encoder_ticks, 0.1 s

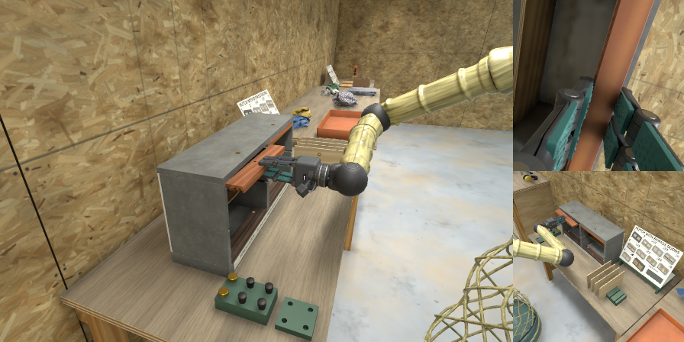R joints 54 36 96 113 148 -91 3, 798 -104 294, 97 -26 -1, 1 0 100, 22. Torso joints 796. Base. Camera 700 654 632, 15 -90 -42, -99 -16 -1
2658,2462,3143,3330,3729,1018,2083,22,796,0,0,2048

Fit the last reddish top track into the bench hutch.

2661,2459,3144,3321,3731,1024,2085,0,796,0,0,2048
